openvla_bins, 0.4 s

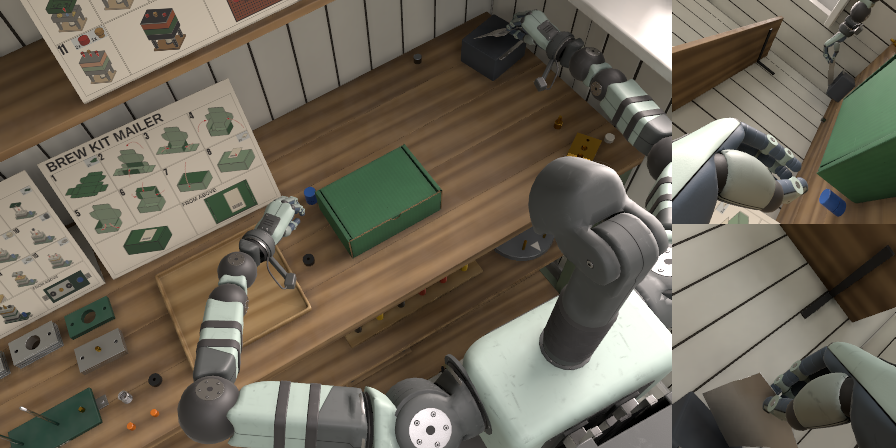R 403 -443 1403, -36 -24 90, -50 -77 -41, 0, tips 13 35 104, 17 45 105, 3 42 105, -10 38 101. L -78 -14 1244, 34 -6 94, -27 95 17, 6, tips 12 -30 104, 18 -49 106, 4 -49 105, -11 -49 103. Base. Camera 2030, -13 -50 -85

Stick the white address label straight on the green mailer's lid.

87 134 99 128 128 128 0 128 128 128 128 128 128 128 128 128 128 128 128 128 128 128 128 128 128 19 128 128 128 128 128 128 128 128 128 128 128 128 128 128 128
